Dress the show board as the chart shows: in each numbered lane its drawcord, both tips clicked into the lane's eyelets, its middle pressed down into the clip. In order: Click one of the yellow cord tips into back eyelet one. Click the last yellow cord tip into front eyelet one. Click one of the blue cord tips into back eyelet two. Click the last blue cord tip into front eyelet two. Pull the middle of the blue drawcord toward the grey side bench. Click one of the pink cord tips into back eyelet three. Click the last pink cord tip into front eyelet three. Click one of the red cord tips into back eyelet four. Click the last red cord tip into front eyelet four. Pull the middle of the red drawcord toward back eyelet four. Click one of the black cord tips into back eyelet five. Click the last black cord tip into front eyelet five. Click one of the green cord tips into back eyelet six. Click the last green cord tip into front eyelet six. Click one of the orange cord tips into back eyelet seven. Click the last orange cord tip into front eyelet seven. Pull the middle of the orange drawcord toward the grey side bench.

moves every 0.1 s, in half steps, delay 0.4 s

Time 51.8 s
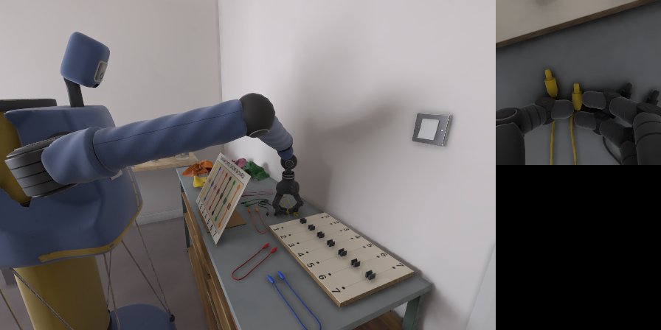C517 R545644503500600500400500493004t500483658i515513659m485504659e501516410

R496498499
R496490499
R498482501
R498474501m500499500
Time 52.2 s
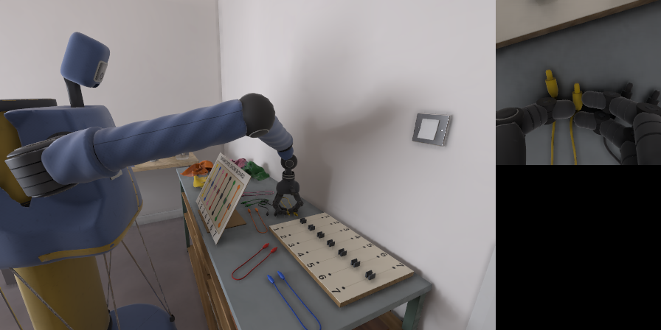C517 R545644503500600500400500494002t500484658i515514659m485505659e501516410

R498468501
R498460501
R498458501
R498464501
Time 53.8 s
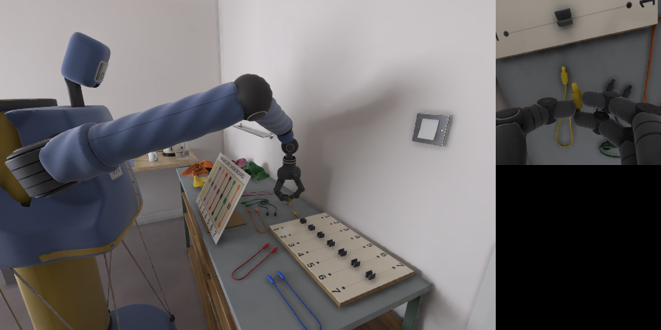C517 R546622501502600502401503485001t500485658i515513660m485505659e497502405

R519362474501472486500e459426466
R516364477499470485500e457430471
R512362484499468485500e454428479
R507362489497468485500
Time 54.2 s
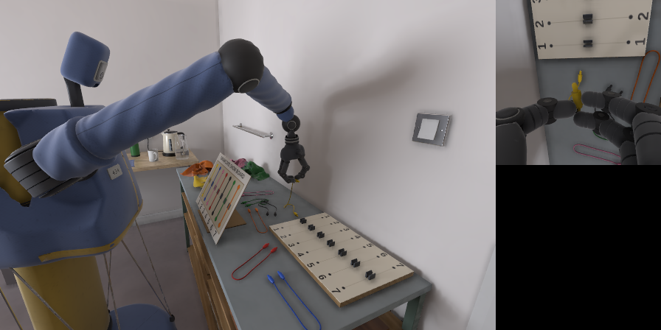C517 R551595494512599506406513469001t500485658i515513660m485504659e490483394

R498362491497468485500
R490366489498466483500
R482374479495466485500
R476388472494466484500t500502500i500498500e444442468
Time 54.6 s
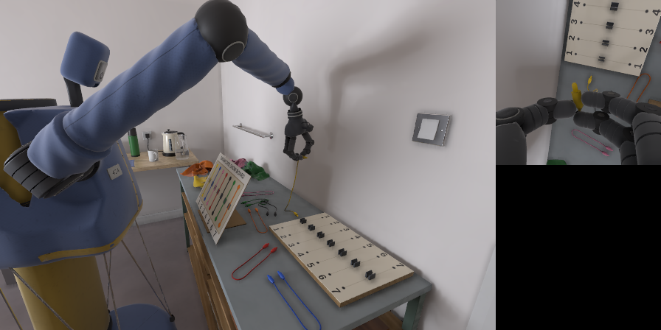C517 R556566489520597511417523449001t500485658i515513660m485504659e480467387

R471412466491464486500m500499500e445450462
R467436459490464489500t500502499
R458466453488466491500t500502499i500497499
R450488449487466493500m500499500
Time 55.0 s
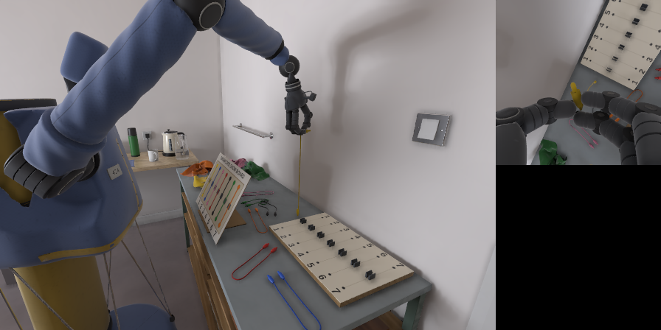C517 R555538486528595515435530430000t500486658i515513659m485504659e469453381

R441498447487466495500
R431496443487468495500
R420496438485470494500m500499500e451482431
R411496436485470494500e445482427
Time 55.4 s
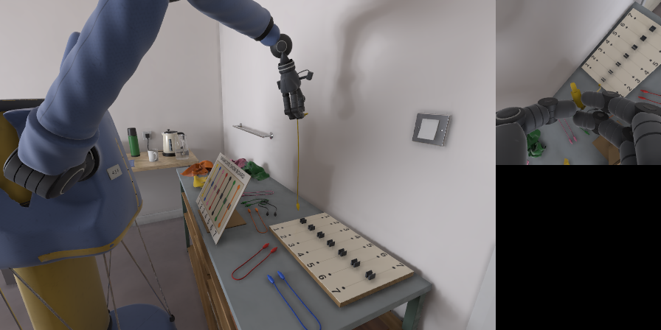C517 R548524477533593516458530414000t500486658i515513660m485504659e457443371

R406496438486470497500e446486425
R405498442486472497500e447492428
R407500449488472497500e450496435
R412500456488474499500e455500440
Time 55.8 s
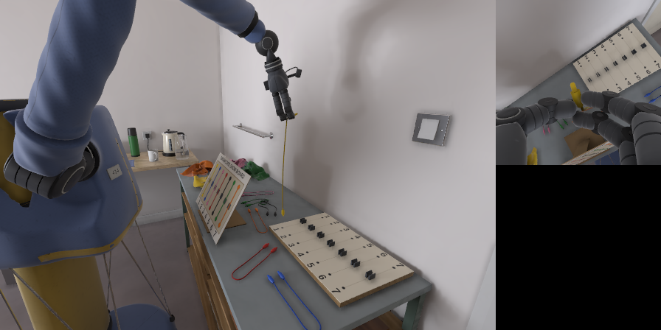C517 R535525465534593515481523404000t500486658i515512660m485503659e448440356

R418498466488474499500e479516442
R424500474488476499500e492524447
R433512478490478500500e492518457
R441524482489480502500e489512469
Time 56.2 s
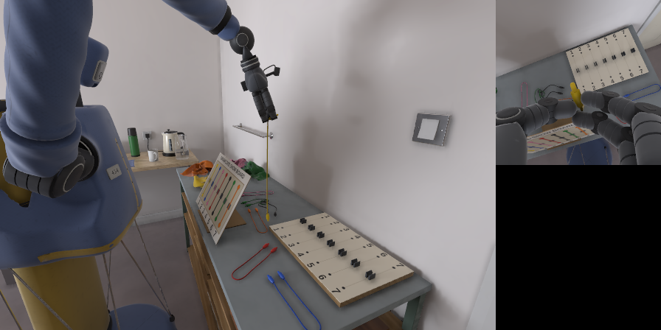C517 R515524452535593514503514401000t500486658i515512660m485502659e436437340

R447540487491480504500e497512477
R457550490491482504500
R469544493493484504500
R479534495493486503500
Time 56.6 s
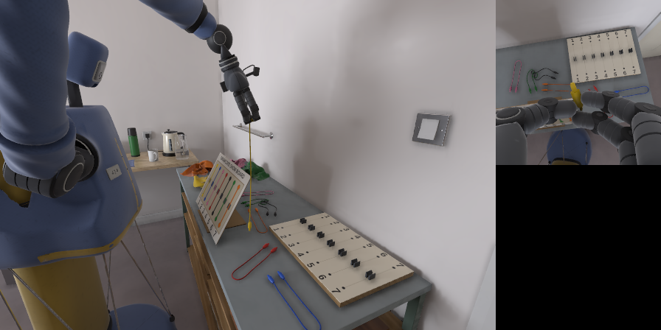C517 R500526445534593514521507402000t500486658i515512660m485502659e431440330

R488516499496490501500
R493504503
R495498503500500502500
hold
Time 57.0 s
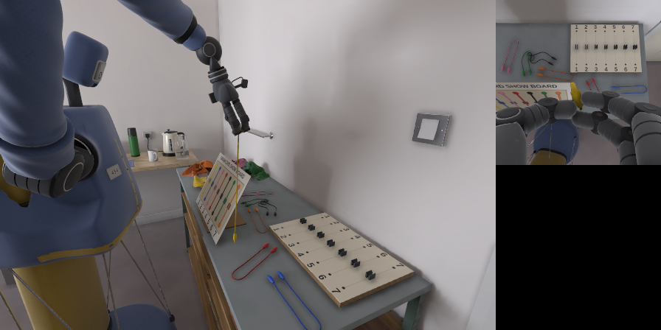C517 R491535442531594512534501406000t500486658i515512660m485502659e431442326

hold
hold
hold
hold
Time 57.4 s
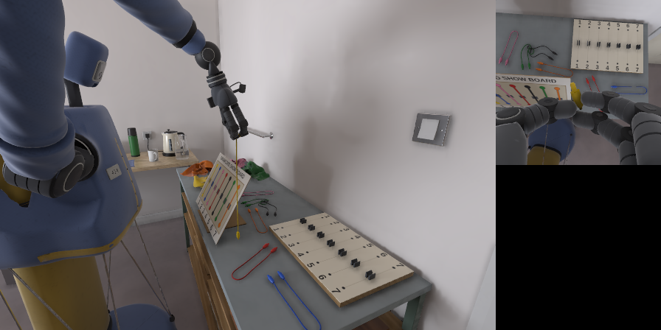C517 R489538441530595512538500407000t500486658i515512660m485502659e432442326

hold
hold
hold
hold
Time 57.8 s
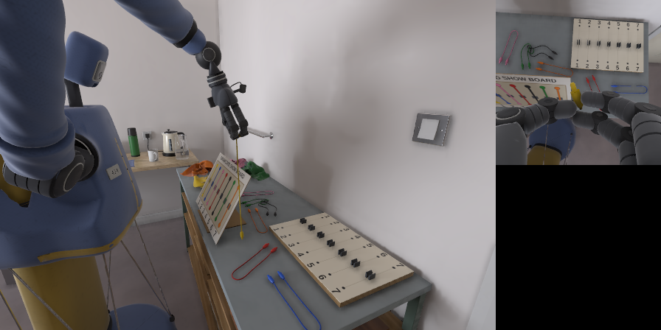C517 R489538441529595512538500407000t500486658i515512660m485502659e432442326

hold
hold
hold
hold
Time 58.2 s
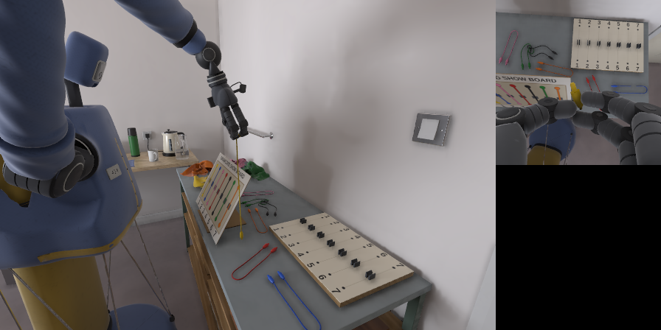C517 R489538441529595512538500407000t500486658i515512660m485502659e432442326

hold
hold
hold
hold
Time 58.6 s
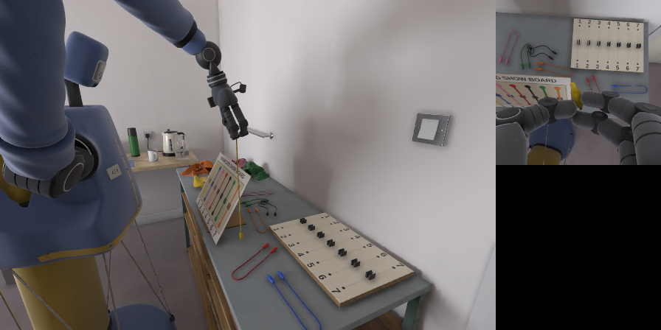C517 R489538441529595512538500407000t500486658i515512660m485502659e432442326

hold
hold
hold
hold
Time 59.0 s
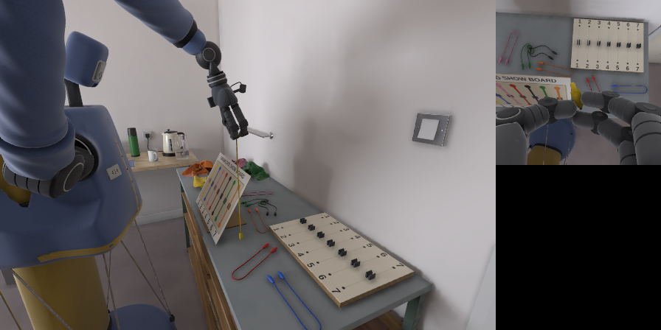C517 R489538441529595512538500407000t500486658i515512660m485502659e432442326

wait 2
R512500509
R530504520
R552510533e533504533
R568514541e543504543
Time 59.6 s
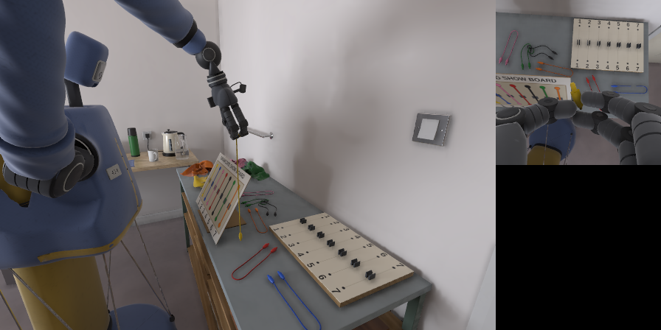C517 R489538441529595512538500407000t500486658i515512660m485502659e432442326

R581518548e551508551
R588524552500500500500e561514556
R591536550e565522557
R588548546500500500500e565528555
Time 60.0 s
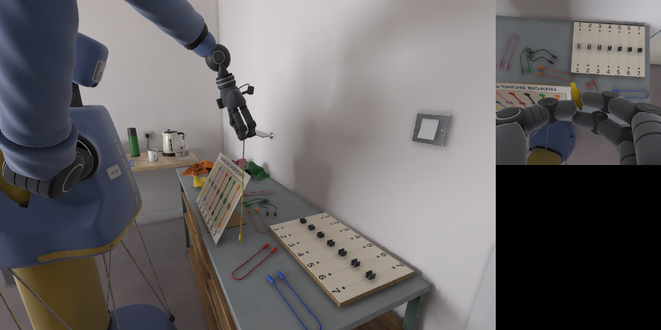C517 R497539446529595512538500407000t500486658i515512660m485502659e436442331

R583560540500500500500e566534553
R578568537500500502500e566538551
R574574534500500502500e565542548
R575576532
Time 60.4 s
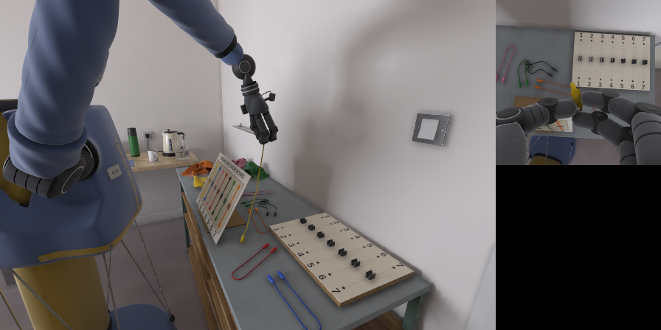C517 R516546456528595511538500407000t500486658i515512660m485502659e448444344

R569570531500500500500
R559562527500500502500
R546548523
R533534516
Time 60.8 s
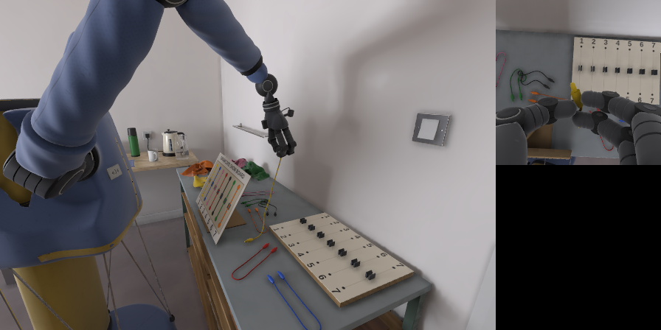C517 R533561463525596510538500407000t500486658i515512660m485502659e462451356

R516516510500500498500
hold
hold
hold
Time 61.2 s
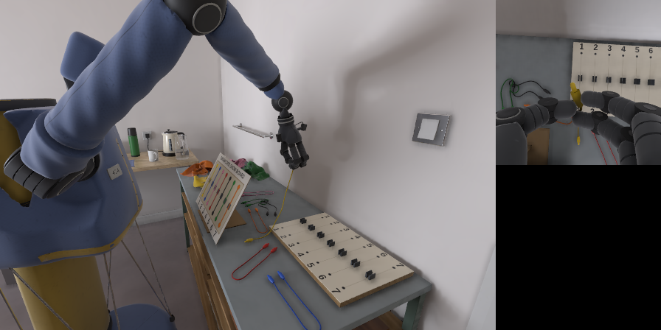C517 R545574468523597510538500407000t500486658i515512660m485502659e472460366

hold
hold
hold
R498498501
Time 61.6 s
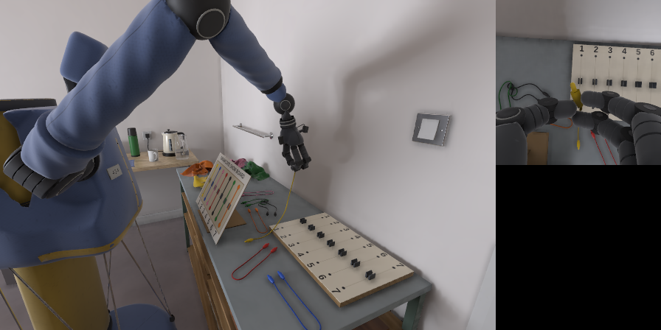C517 R547575469524597510538500407000t500486658i515512660m485502659e474461367

hold
hold
hold
hold
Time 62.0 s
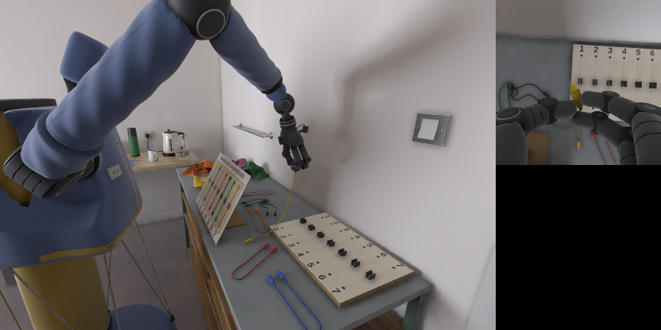C517 R547575469524597510538500407000t500486658i515512660m485502659e474461367

hold
hold
hold
hold
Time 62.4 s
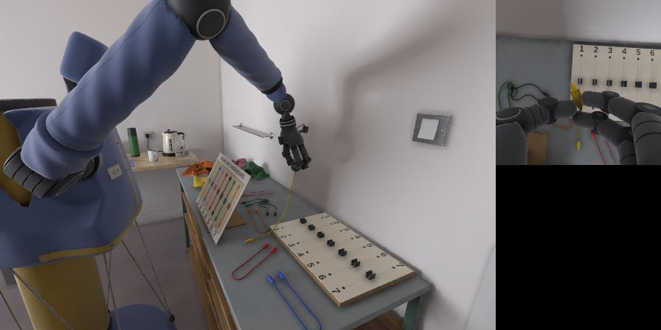C517 R547575469524597510538500407000t500486658i515512660m485502659e474461367

hold
hold
R516500510501500496500
R539504518501500494500
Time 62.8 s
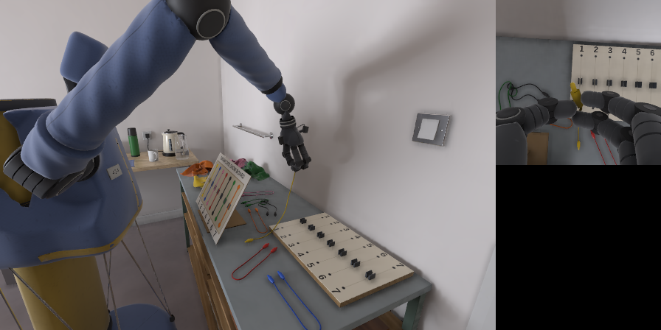C517 R547575469524597510538500407000t500486658i515512660m485502659e474461367

R561510527502500490500e522520530
R575514532505500487500e523524532
R580514536506500485500
R584514534506500485500
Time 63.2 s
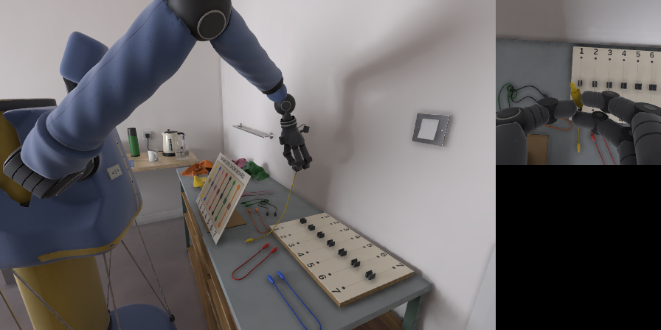C517 R549576470525596511538500407000t500486658i515512660m485502659e474462368

R582514536506500483500
R580516536506500483500
R571514529506500485500
R559518527505500489500
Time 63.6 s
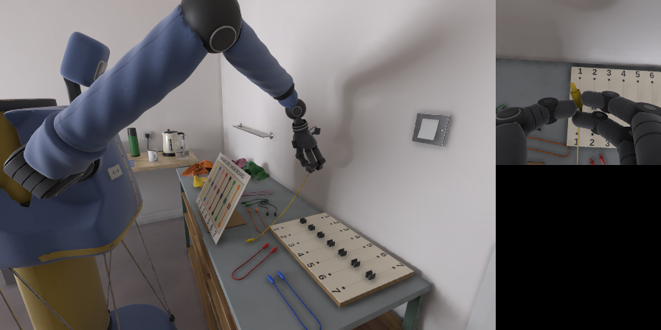C517 R566579476533594513538500407000t500486658i515512660m485502659e479466375

R544532521504500491500
R529546515504500493500
R515556508
R503560505
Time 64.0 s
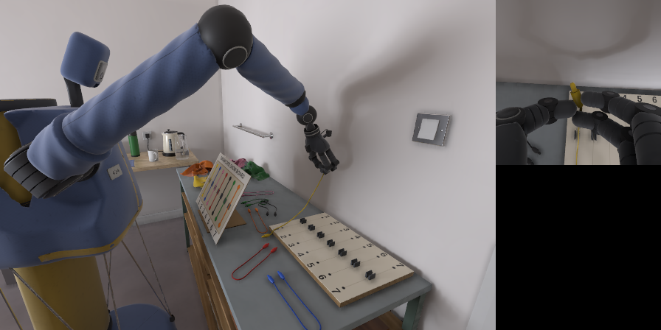C517 R583583483541590516538500407000t500486658i515512660m485502659e484473382

R499564504
R498564501e518534510
R498562501498500500500e518536512
R497556503e519540509
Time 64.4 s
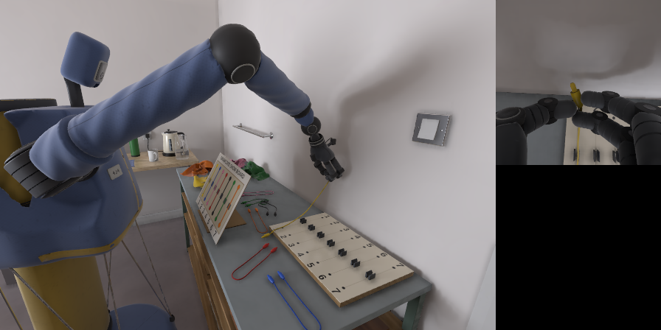C517 R589593485544588518537500407000t500486658i515512660m485502659e489480385

R498548501500500500500e516536504
R498534500
R498514501
hold
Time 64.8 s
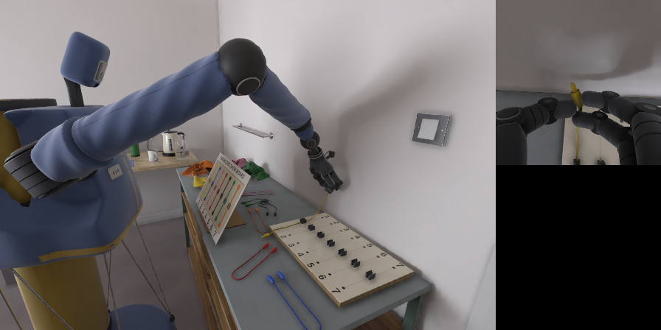C517 R589607486544588518538500407000t500486658i515512660m485502659e492487387

hold
hold
R498498500
hold
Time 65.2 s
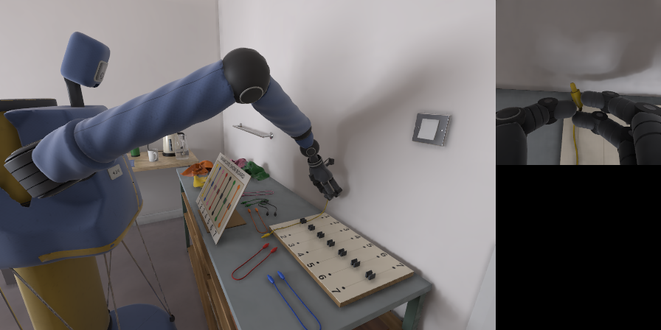C517 R589613486544588518538500407000t500486658i515512660m485502659e494491387

R498498501
R495500505501506504500
R490502508504512507500
R483506510508522510500
R479512511511530513500
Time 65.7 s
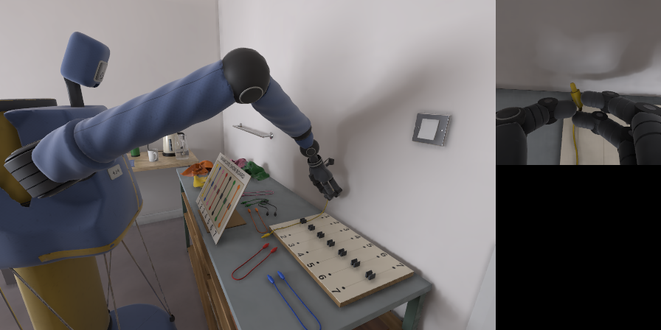C517 R589613485544588518538500407000t500486658i515512660m485502659e494491387

R475514519515538516500
R473516518519544517500
R471518520523548516500
R471520518525550514500
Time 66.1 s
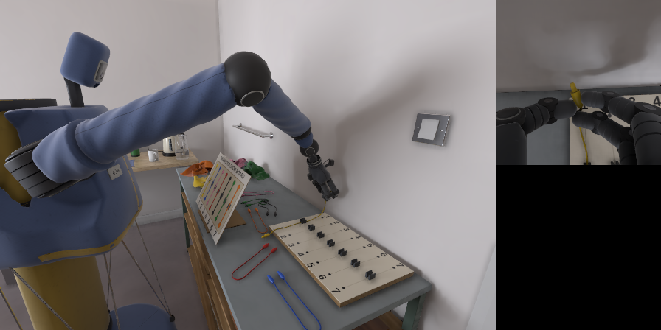C517 R586615487541590517526506404000t500486658i515512660m485502659e495493388

R474518516525552516500
R480514516523552518500
R485510511524552522500
R489508510525554524500
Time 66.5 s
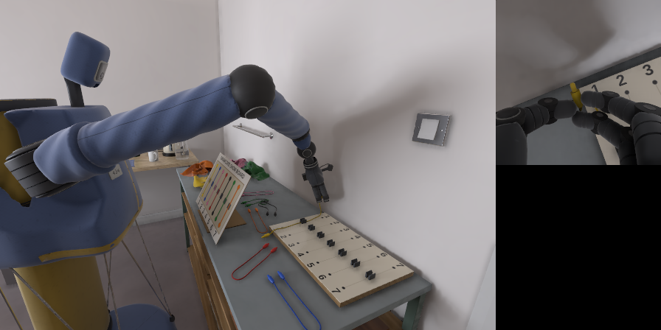C517 R581619490535592518493522403000t500486658i515512660m485502659e497500387

R493506504525554523500e511548480
R490506506528554521500
R490506506531554518500
R490510506533554516500
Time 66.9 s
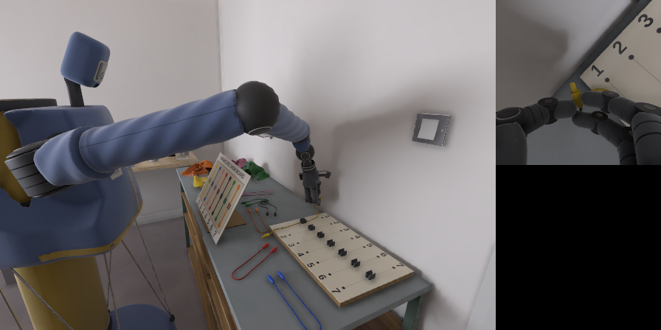C517 R577622493530593522453534418000t500486658i515512660m485502659e500509383

R495508503533552516500
R500508498533548518500
R508510494532542522500
R513512487533536524500e496560450
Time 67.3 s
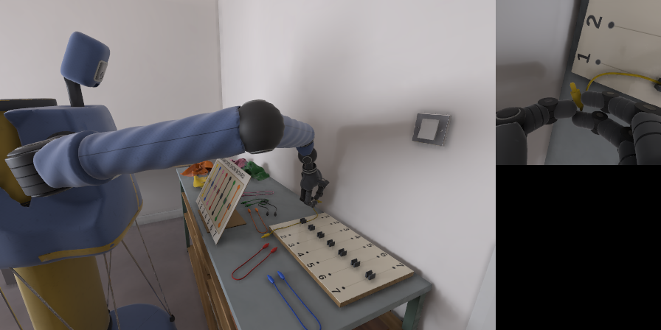C517 R575624494526592530421538452000t500486658i515512660m485502659e502519376

R516512485534532522500e493568445
R514512485534528520500e490576438
R511512486533524516500e487574441
R511510488532522512500e486570445
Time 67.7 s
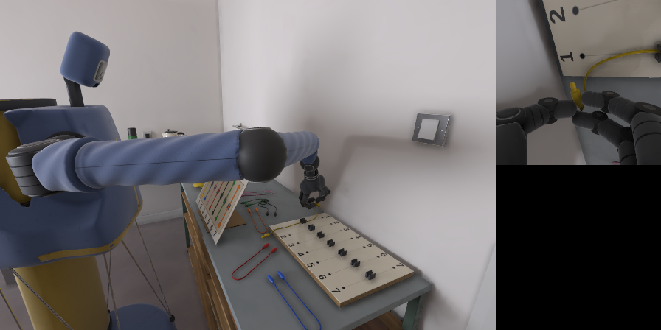C517 R576627494525587542406531490000t500486658i515512660m485502659e502532365

R508504494525516508500
R503504495516510504500
R500498500508504500500
hold
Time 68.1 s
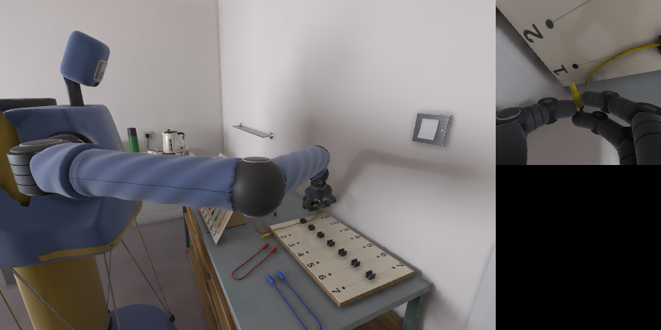C517 R580629491523579557403517515000t500486658i515512660m485502659e500545353

R500496502
R500496502502500500500
hold
hold
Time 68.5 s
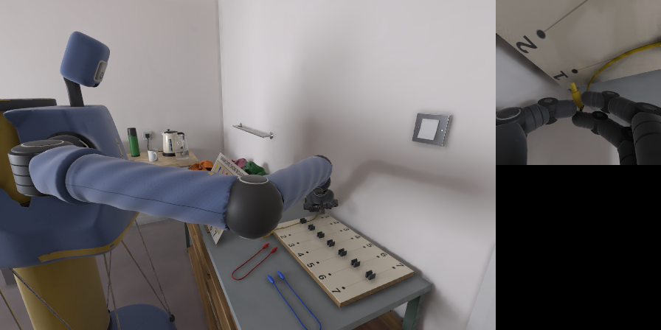C517 R581630490524574563404512524000t500486658i515512660m485502659e497552346

R498498501502500500500
R496500501505498503500
R496500499507498506500
R498500500506498508500
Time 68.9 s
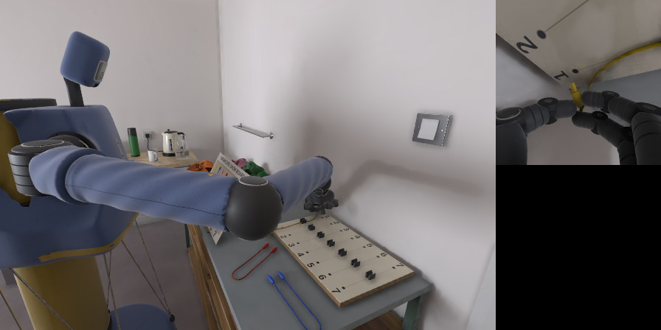C517 R581630490524573564403511524000t500486658i515512660m485502659e497553346

R498500500506496508500
R498500501509496506500
R498500500509498506500
R499500498509498506500
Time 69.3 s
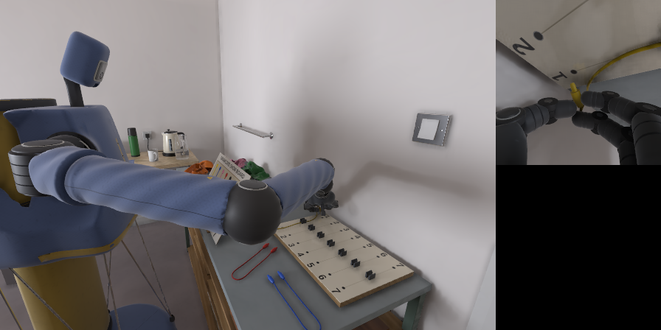C517 R581630490521572566403507523000t500486658i515512660m485502659e497554345

R496498499507496506500
R496500499507496506500
R498500500507496504500
R499504496507498504500
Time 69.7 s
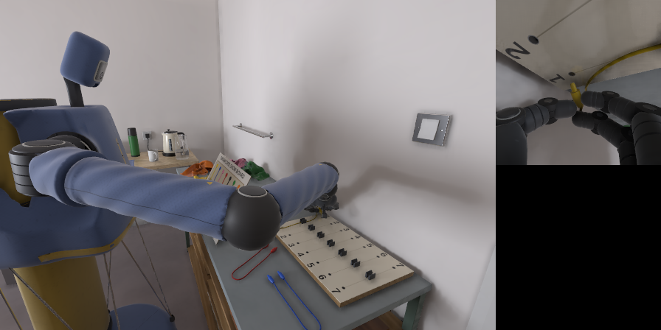C517 R580631490516569571402501521000t500486658i515512660m485502659e496557344

R499504494505498503500
R499506494
R499506494
R500506492
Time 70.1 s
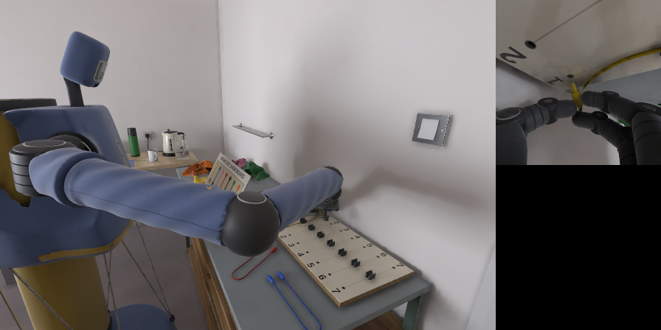C517 R580631489512565575402497519000t500486658i515512660m485502659e496560343

R500502492500498498500
R500498492
R500498492499498498500
R500498492499498496500
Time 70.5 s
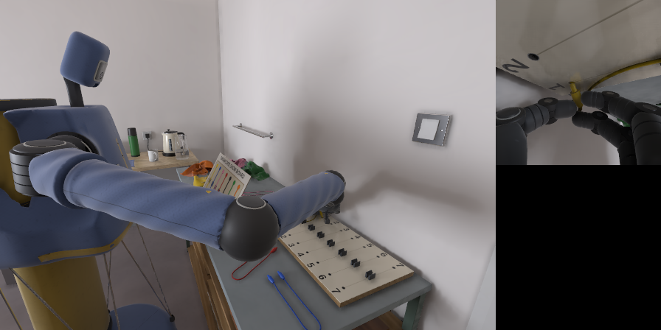C517 R581633488510564576402495518000t500486658i515512660m485502659e495562343

R500498492
R500498490499498498500
R500498492499498498500
R498498491499496498500
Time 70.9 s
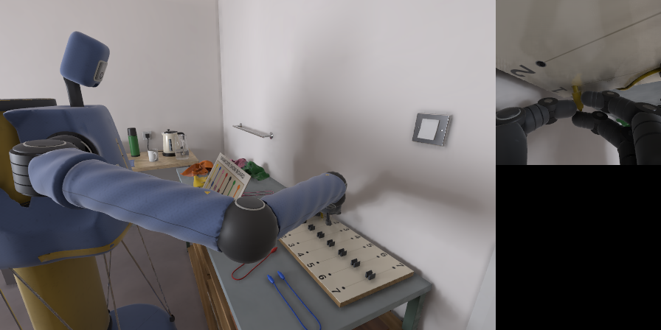C517 R581633486510564576401496516000t500486659i515512660m485502659e495562341

R498502491
R500502490499498498500
R500504492492500498500
R501506496485500501500
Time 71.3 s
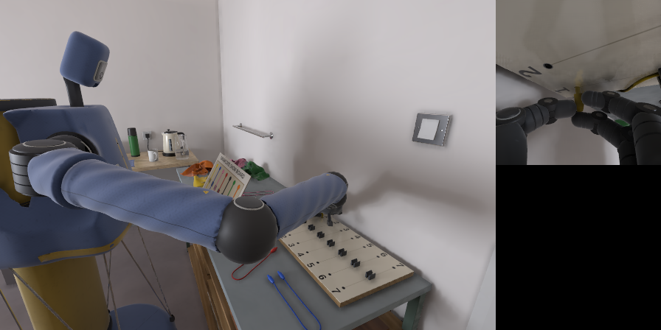C517 R581633484511564576401499515000t500486659i515513661m485502658e494561340

R499504504481500502500
R499506504479500503500
R497508503479500503500
R498512501481500504500
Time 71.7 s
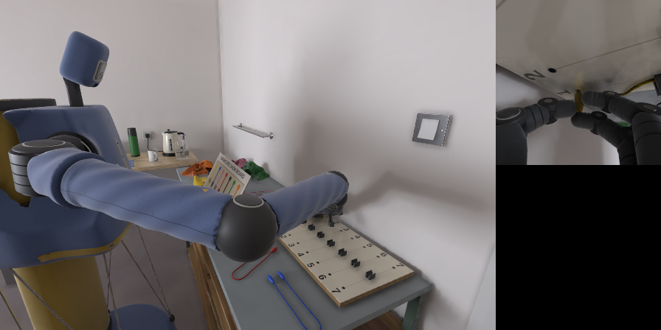C517 R581633482510567574401500514000t500486659i515513661m485501658e494560340

R498514501483500502500
R498518501487500503500e511482533
R495520503
R495516505496500501500
